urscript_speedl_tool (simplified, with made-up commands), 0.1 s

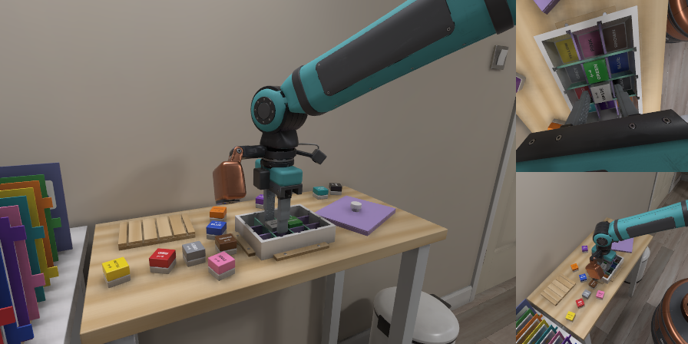R 40 256 550, 0 100 0, 43 0 -90, 45. Camera 294, 0 27 96, 100 -1 0

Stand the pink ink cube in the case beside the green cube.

speedl(in_tool([-0.009, 0.006, -0.054, 0.00, 0.00, 0.00]), a=5)
rq_move(151)
